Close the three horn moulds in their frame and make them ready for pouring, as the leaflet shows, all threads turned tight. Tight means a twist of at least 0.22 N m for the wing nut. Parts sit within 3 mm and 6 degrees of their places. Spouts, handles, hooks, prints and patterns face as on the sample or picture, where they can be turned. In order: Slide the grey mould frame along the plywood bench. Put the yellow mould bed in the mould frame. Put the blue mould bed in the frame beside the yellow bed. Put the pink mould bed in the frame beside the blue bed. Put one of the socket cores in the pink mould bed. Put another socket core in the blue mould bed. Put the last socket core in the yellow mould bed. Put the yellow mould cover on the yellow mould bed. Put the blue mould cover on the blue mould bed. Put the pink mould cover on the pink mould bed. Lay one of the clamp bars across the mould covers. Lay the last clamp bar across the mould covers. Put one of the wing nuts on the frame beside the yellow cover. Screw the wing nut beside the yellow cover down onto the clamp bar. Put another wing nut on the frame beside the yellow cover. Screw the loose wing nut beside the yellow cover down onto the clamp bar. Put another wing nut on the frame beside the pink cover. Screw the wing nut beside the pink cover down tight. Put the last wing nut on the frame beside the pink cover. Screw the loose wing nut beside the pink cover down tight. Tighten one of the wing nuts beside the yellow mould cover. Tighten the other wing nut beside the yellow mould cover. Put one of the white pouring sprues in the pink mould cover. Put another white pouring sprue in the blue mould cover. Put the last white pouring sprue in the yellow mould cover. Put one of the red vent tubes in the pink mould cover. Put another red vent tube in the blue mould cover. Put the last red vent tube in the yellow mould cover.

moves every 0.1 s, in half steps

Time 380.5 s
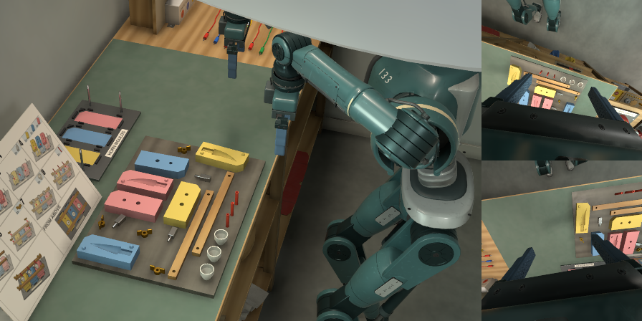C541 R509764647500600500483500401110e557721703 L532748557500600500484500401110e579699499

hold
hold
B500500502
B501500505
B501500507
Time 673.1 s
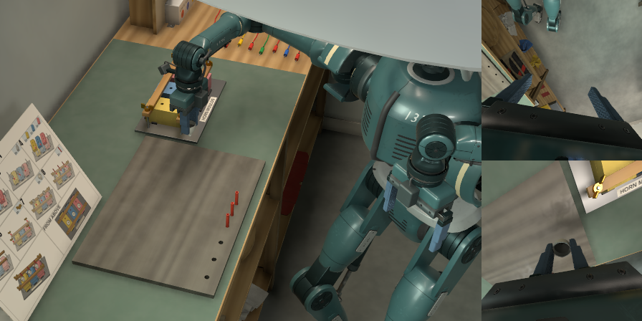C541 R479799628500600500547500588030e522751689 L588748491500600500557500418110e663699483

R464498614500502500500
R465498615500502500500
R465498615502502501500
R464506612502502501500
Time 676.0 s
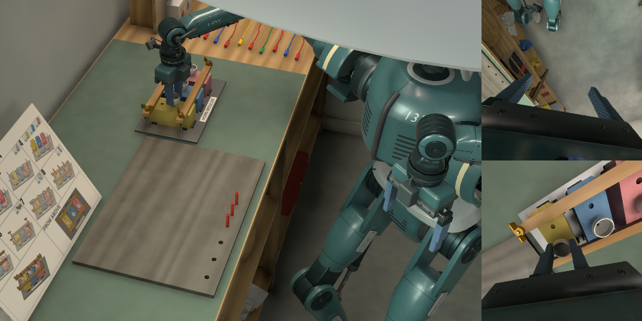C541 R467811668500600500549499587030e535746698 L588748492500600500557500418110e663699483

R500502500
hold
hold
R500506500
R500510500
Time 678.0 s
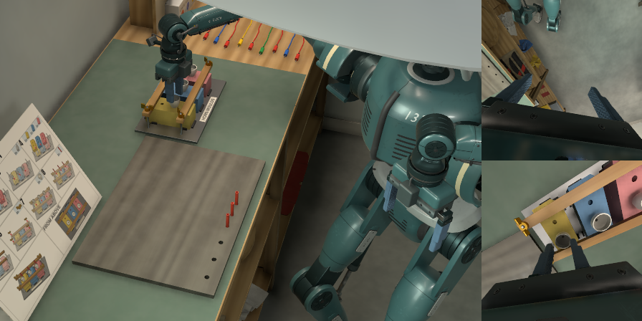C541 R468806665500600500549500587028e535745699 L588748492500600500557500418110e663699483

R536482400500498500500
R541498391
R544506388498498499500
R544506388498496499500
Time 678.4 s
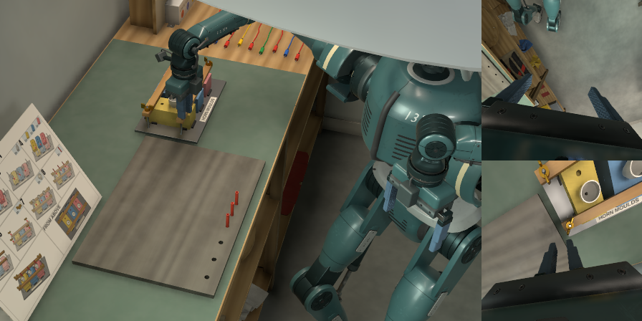C541 R477804642500600500548500588019e530748695 L588748492500600500557500418110e663699483

R542506388
R542506388501498498500e444526452
R542506388501496498500
R545504386
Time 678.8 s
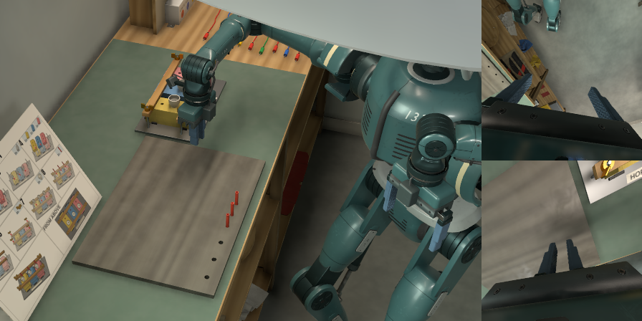C541 R486805617500600501545499589019e518754684 L588748492500600500557500418110e663699483

R545506386498496499500
R542506388
R544506388500498500500e451524408
R544506388500498500500
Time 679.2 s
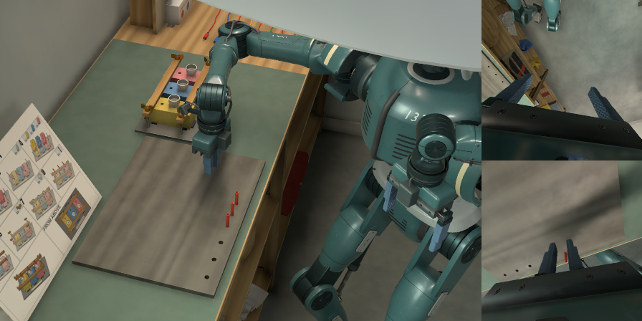C541 R496807592500600500544500590019e506761666 L588748492500600500557500418110e663699483

R541508389500496500500
R540512393
R532520418
R522528446
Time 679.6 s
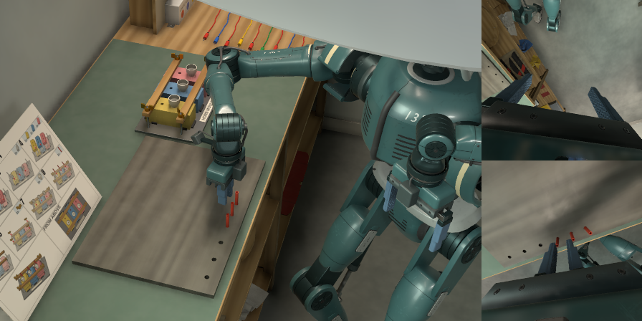C541 R504809569500600501542499591019e500765644 L588748491500600500557500418110e663699483

R510526476
R502518494
R498508499
hold
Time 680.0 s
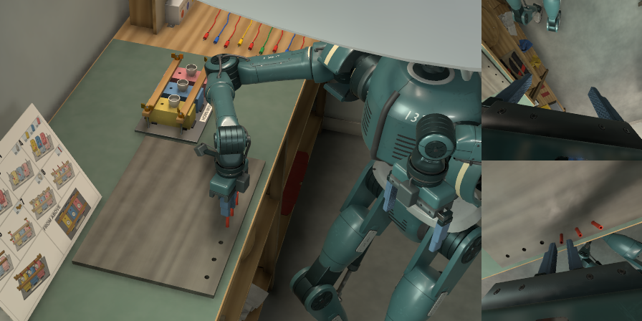C541 R505813566500600501542499591019e500768641 L588748492500600500557500418110e663699483

R500500500
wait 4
R500506500
R500512500498498499500
R500522500
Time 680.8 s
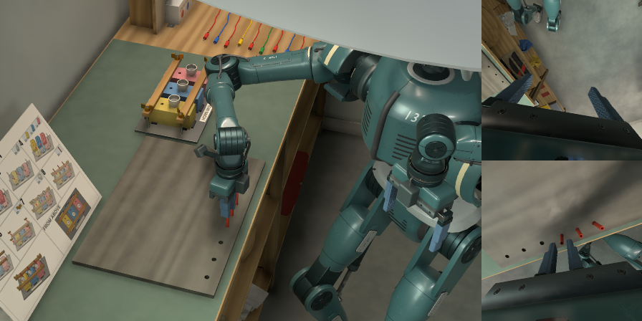C541 R505815566500600500542500591019e501768641 L588748491500600500557500418110e663699483

R500530500
R500532500
R502528501
R500518500
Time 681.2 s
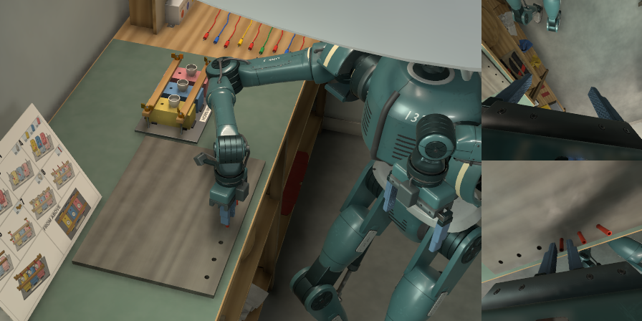C541 R505821566500600500541500591019e501771642 L588748492500600500557500418110e663699483

R498510499
R500504500
hold
R500500500500500500487
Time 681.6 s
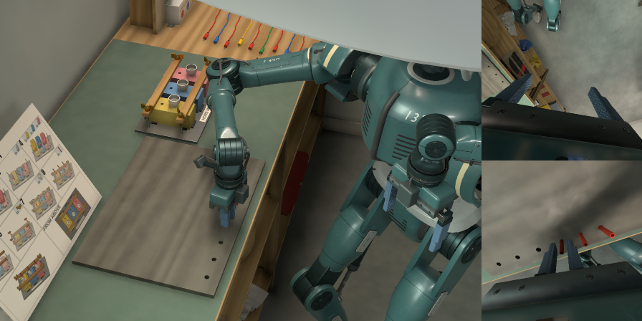C541 R505823566500600500541500591019e501771642 L588748492500600500557500418110e663699483

hold
hold
hold
hold
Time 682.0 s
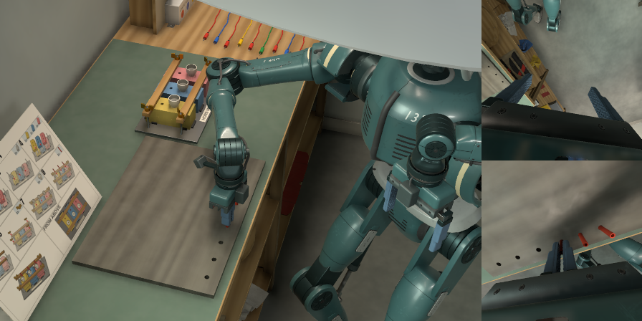C541 R505823566500600500541500591007e501771642 L588748492500600500557500418110e663699483

R500500500500500500497
hold
hold
R500494500
R500488500
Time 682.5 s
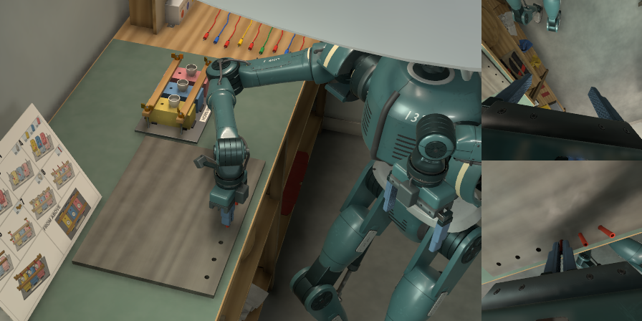C541 R505822566500600500541500591006e501771642 L588748492500600500557500418110e663699483

R500476500
R500464500
R498438506
R496418520
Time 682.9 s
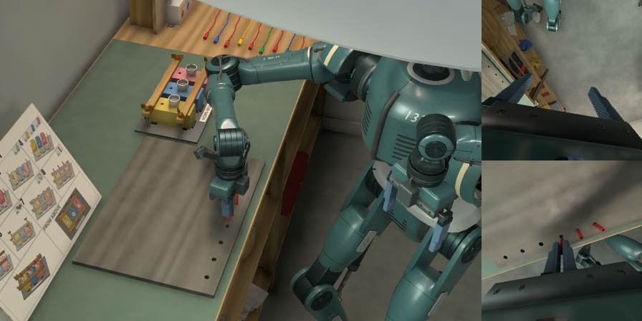C541 R505813567500600499541500591006e501768642 L588748491500600500557500418110e663699483

R487420552500502500500
R478438585
R471464604500502500500
R469486612
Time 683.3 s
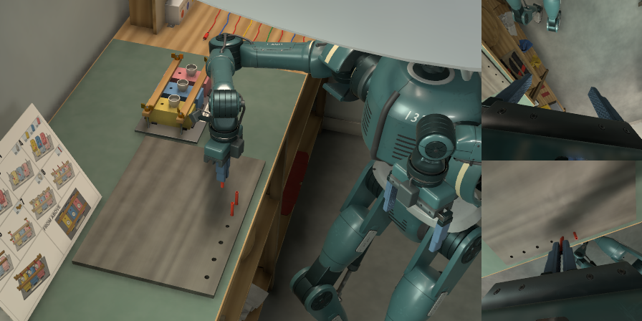C541 R501800583500600499542501591006e503761657 L588748492500600500557500418110e663699483

R469496616500502500500
R469498616
R467498616503502499500
R467498616503504499500
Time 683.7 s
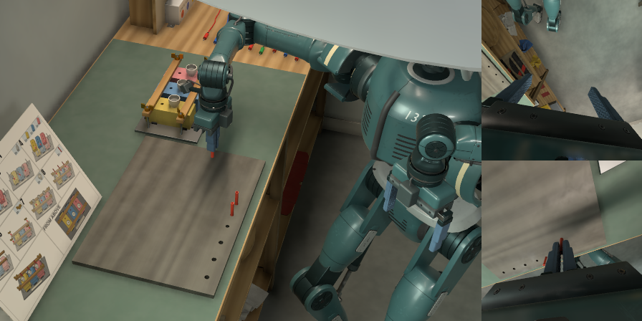C541 R494799609500600499544501590006e515755681 L588748492500600500557500418110e663699483

R467498618
R469498618500502500500
R469498616500502500500
R469498616502504501500
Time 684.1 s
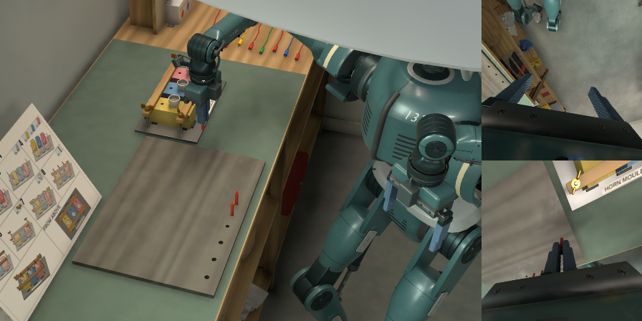C541 R487799635500600499545501589006e531747696 L588748492500600500557500418110e663699483

R467498618e559478537
R467498616
R469498616500502500500
R469498616
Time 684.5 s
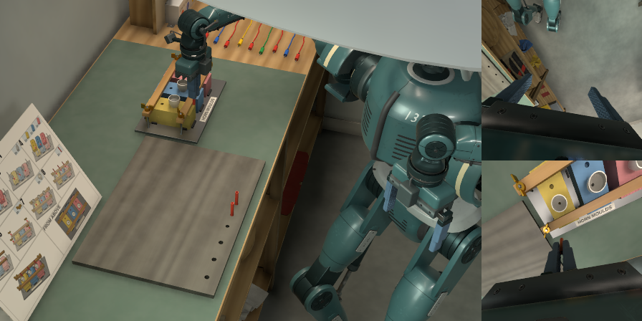C541 R480798661501600499547500588006e543742703 L588748492500600500557500418110e663699483

R469496616502502501500
R469498618502502501500e515500507
R469498616502502501500
R467500616502502501500
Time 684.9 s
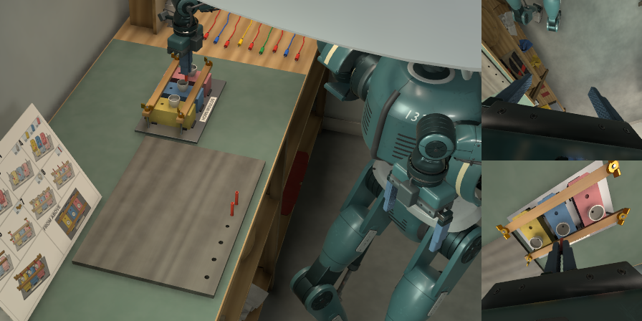C541 R473797687500600499549501587006e547741704 L588748492500600500557500418110e663699483

R468508614502502501500
R472518602
R483532564
R492540525
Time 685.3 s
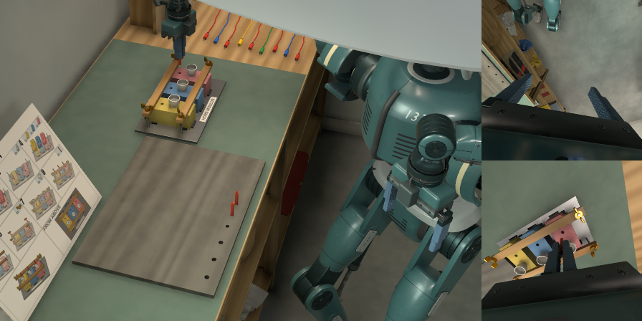C541 R468801708500600499550501587006e543742703 L588748492500600500557500418110e663699483

R497534501502500501500
R499520497
R499510497
hold
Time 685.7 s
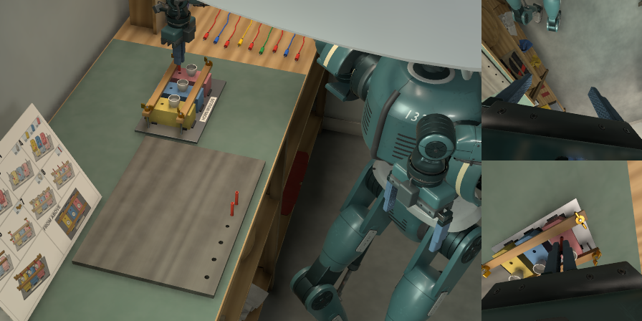C541 R468807708500600500550500587006e542742702 L588748492500600500557500418110e663699483

R500500500
hold
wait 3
R500504500
R502508501
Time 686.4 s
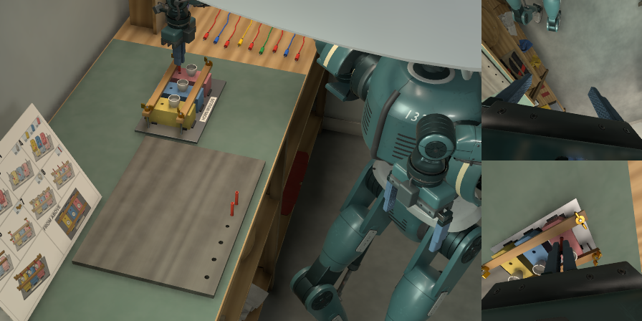C541 R468807708500600500550500587006e542742702 L588748492500600500557500418110e663699483

R502508501
R500506500
hold
R501504498
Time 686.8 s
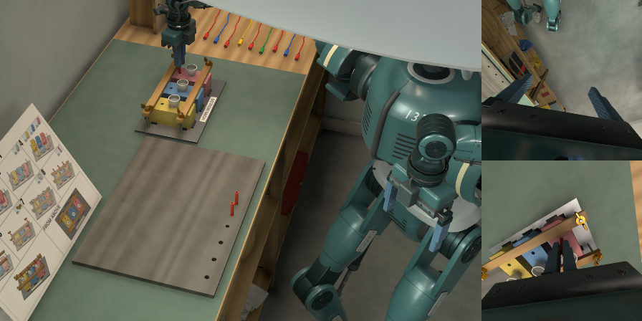C541 R468808708500600500550500587006e542742702 L588748492500600500557500418110e663699483

hold
R500502500
hold
R500502500
R500504500
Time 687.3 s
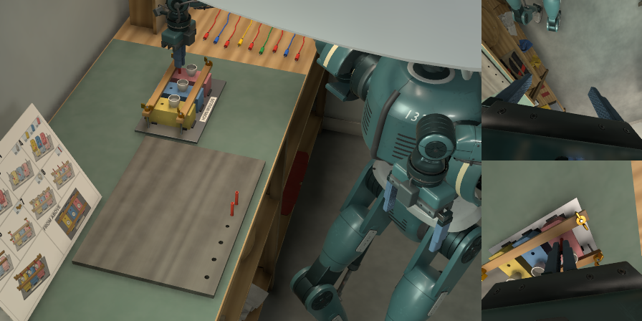C541 R468809708500600500550500587006e542742702 L588748492500600500557500418110e663699483

R500506500
R500506500
hold
hold
hold
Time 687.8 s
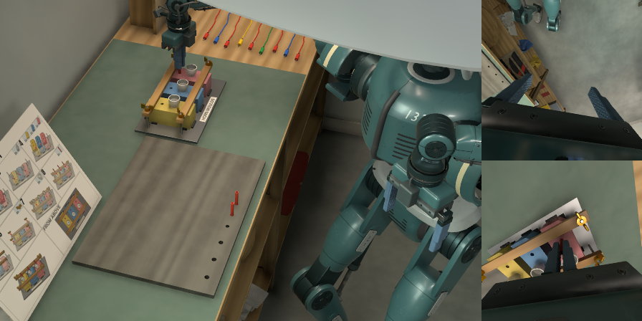C541 R468810708500600500550500587006e542742702 L588748492500600500557500418110e663699483

R500504500
R499508502
R499508502
R500508500
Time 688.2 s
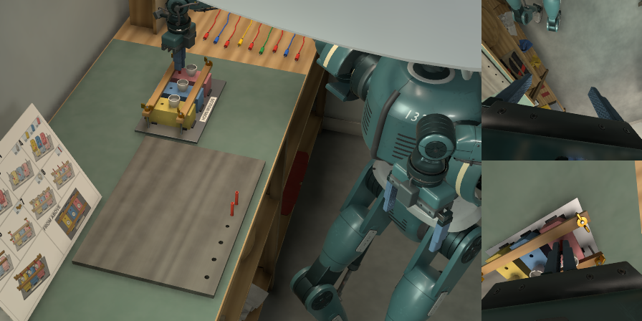C541 R468811708500600500550500587006e542742702 L588748492500600500557500418110e663699483

hold
hold
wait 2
R500502500500500500510
hold
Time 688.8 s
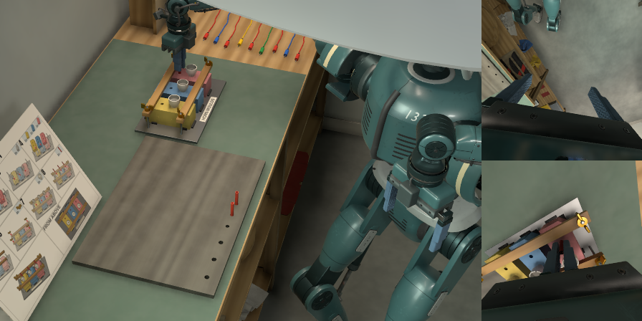C541 R468812708500600500550500587013e541742702 L588748492500600500557500418110e663699483

hold
hold
hold
hold
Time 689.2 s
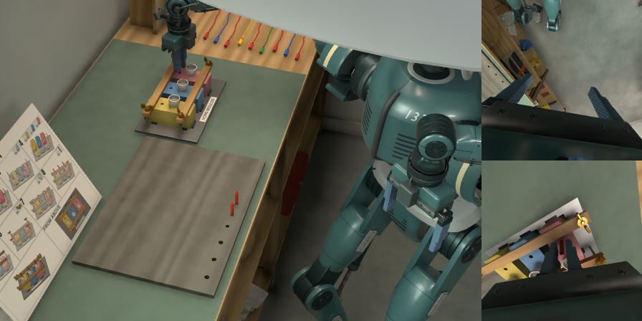C541 R468812708500600500550500587016e541742702 L588748492500600500557500418110e663699483

hold
R500496500
R500490500
R500478500
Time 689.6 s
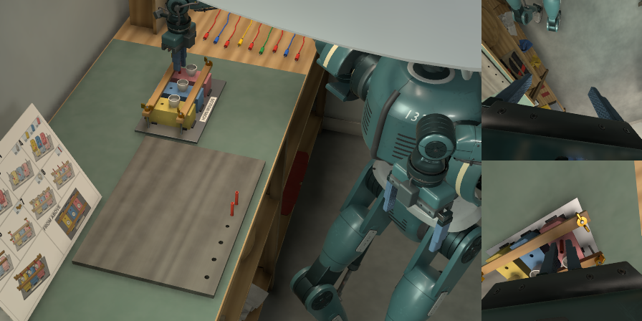C541 R468810708500600500550500587016e542742702 L588748492500600500557500418110e663699483

R501468496500500500504
R507458479e511500506
R513454456e516498508
R523470425e520496509
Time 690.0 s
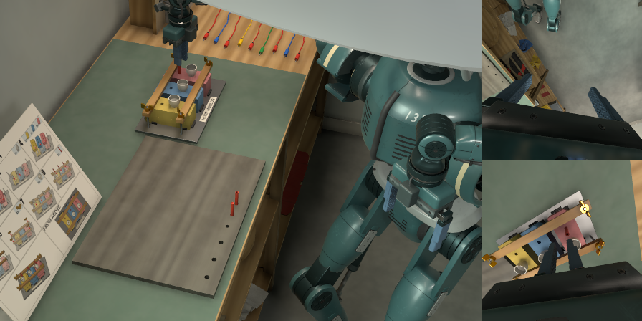C541 R470801701500600500550500587020e544742703 L588748492500600500557500418110e663699483

R531492403500498500500
R533504389
R533506389498498499500
R534508387
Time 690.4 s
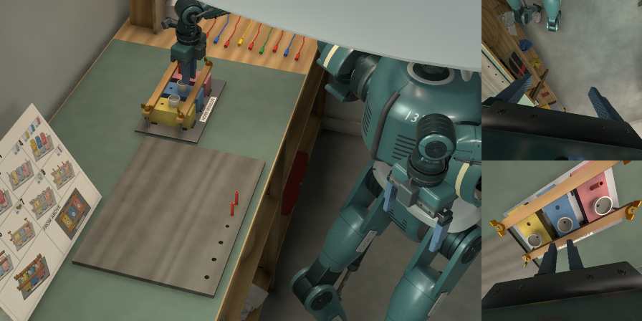C541 R477802677499600500548500588020e547740704 L588748492500600500557500418110e663699483

R533508389498498499500
R534508387
R534506387498498499500
R535508389499496497500
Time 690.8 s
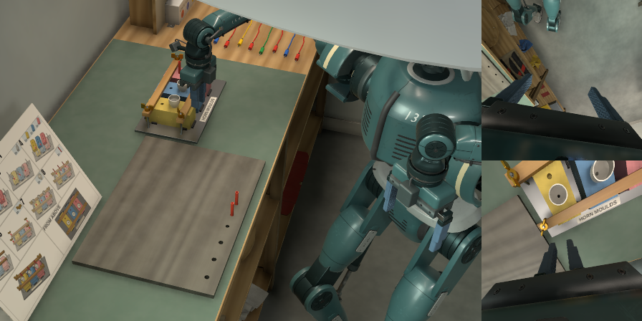C541 R485803652499600500547500588020e543741702 L588748492500600500557500418110e663699483

R535508389
R533506389500498500500
R533506389500496500500
R533506391
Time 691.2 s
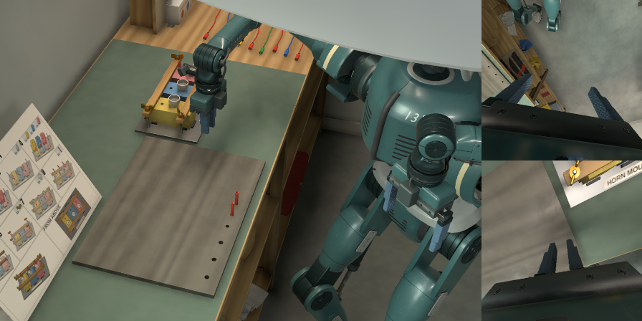C541 R492805628500600501545500590020e530748695 L588748492500600500557500418110e663699483

R533508389498498499500
R533508389e431536430
R535506389500498500500e431530418
R535506389
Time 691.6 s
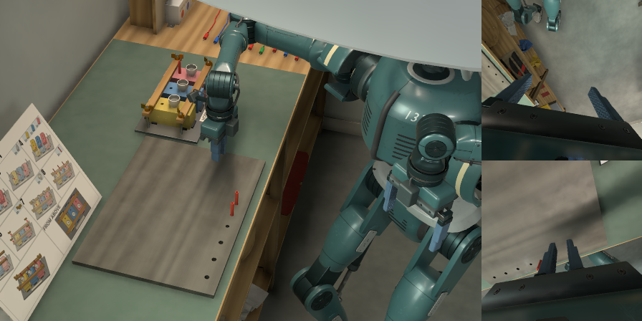C541 R500806603499600500543500590020e514756680 L588748492500600500557500418110e663699483

R535508389500498500500
R533510391
R532514399498498499500
R524522424
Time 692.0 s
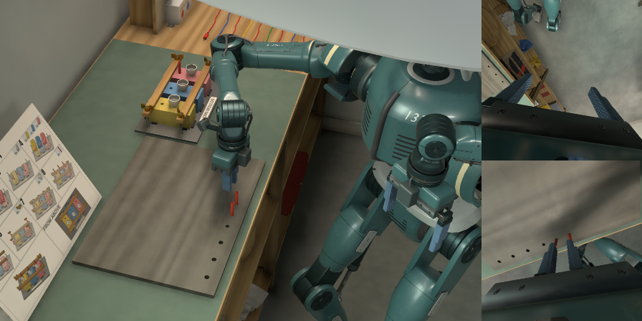C541 R507809580500600500542500591020e503763657 L588748491500600500557500418110e663699483

R514528452500498500500
R508524477
R503516492
R500508500
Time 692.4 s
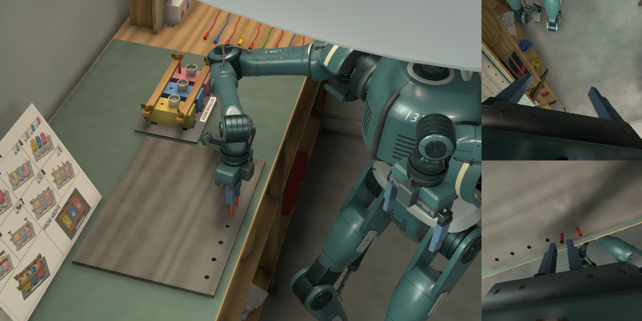C541 R508813576500600500542500591020e502767650 L588748492500600500557500418110e663699483

hold
hold
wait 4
R500506500
R500512500
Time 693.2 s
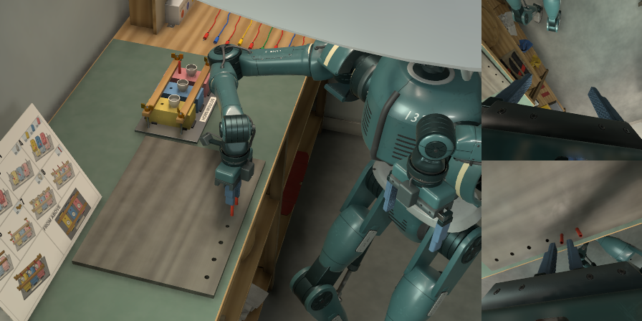C541 R508814576500600500542500591020e502767651 L588748492500600500557500418110e663699483

R500522500
R500530500498500499500
R500532500
R500528500
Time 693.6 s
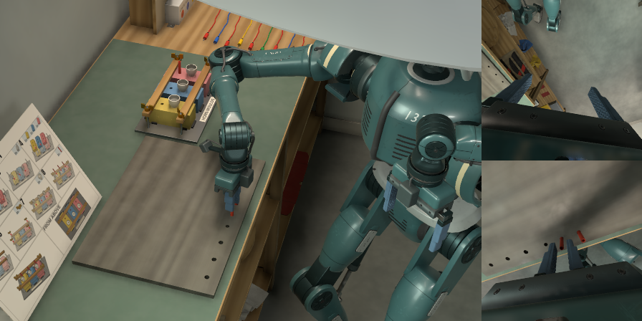C541 R508820576500600499542501591020e503769651 L588748492500600500557500418110e663699483

R501518498
R500510500
hold
hold
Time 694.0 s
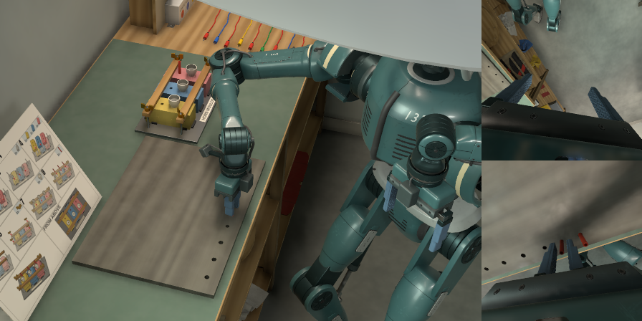C541 R508823576500600499542501591020e503770651 L588748492500600500557500418110e663699483

R500500500500500500486
hold
hold
hold
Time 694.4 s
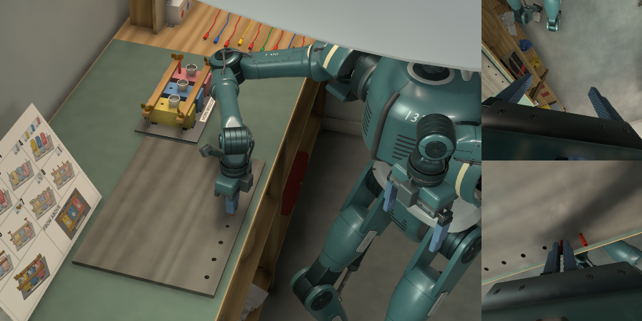C541 R508823576500600499542501591007e503770651 L588748492500600500557500418110e663699483

hold
hold
R501500498500500500497
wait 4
R500494500
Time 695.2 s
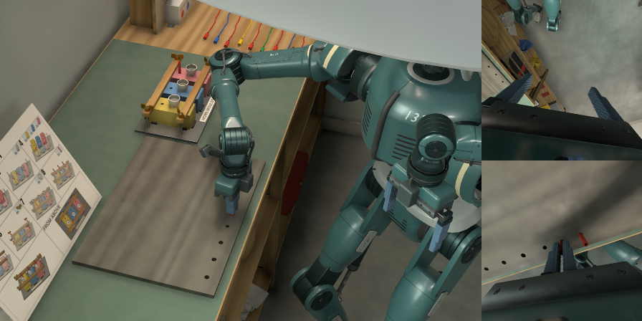C541 R508823576500600500542500591006e503770651 L588748492500600500557500418110e663699483

R500486500e496486499
R500474500
R499458502
R496428511
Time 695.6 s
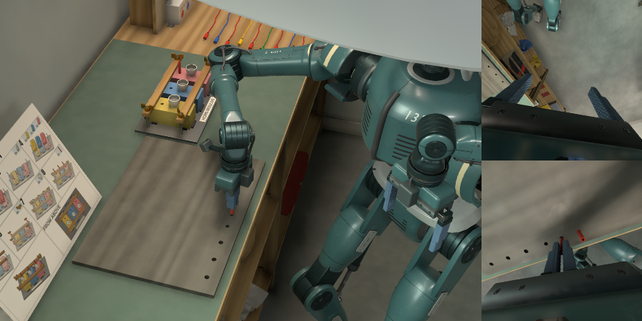C541 R508817576500600500542500591006e502767651 L588748492500600500557500418110e663699483

R489404526500502500500
R478410552
R467432578501502498500
R460462599501502498500
